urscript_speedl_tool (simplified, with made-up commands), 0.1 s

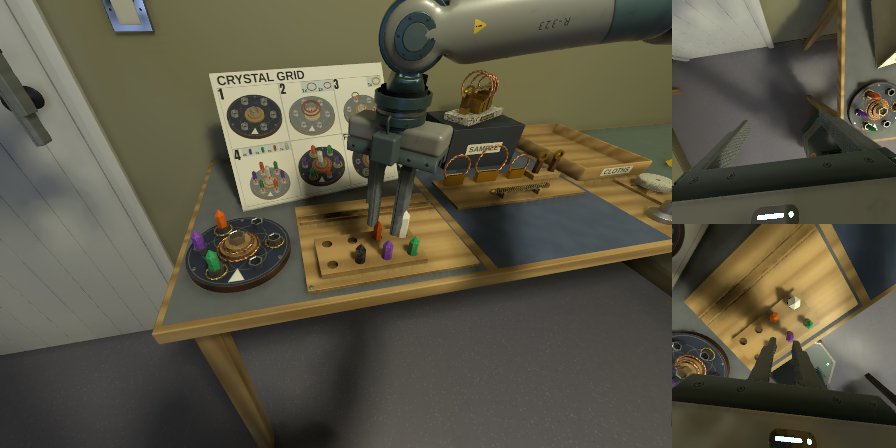R 81 281 364, -1 100 1, 83 1 -56, 30. L -519 155 399, 0 100 0, 98 0 21, 128. Base. Head -12 38. Camera 369, 0 62 79, 100 0 0

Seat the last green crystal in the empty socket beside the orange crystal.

right: speedl(in_tool([0.075, 0.087, 0.046, -0.02, -0.04, -0.17]), a=5)
right: rq_move(195)
left: speedl(in_tool([-0.002, 0.006, -0.003, 0.00, 0.00, 0.00]), a=5)
left: rq_move(0)
set_base([0.000, 0.000, 0.00])
set_head([0.00, 0.00])
